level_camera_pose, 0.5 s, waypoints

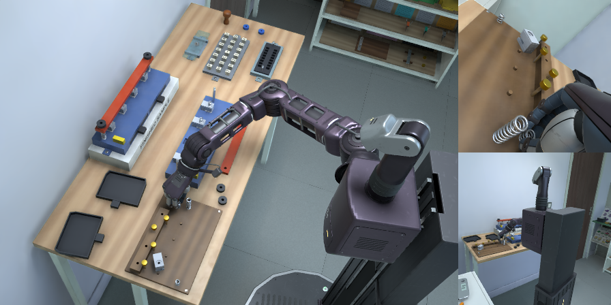R -47 1266 734, 0 100 0, -65 0 -76, 6, tips 13 30 104, 20 48 105, 5 48 105, -8 33 54, -18 33 49. Base. Camera 1284, 7 80 59, 100 -8 0
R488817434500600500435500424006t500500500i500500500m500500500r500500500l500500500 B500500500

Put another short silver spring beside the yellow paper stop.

R488803440494600495429492430000t500511496i499495498m500494497r500500496l501500496
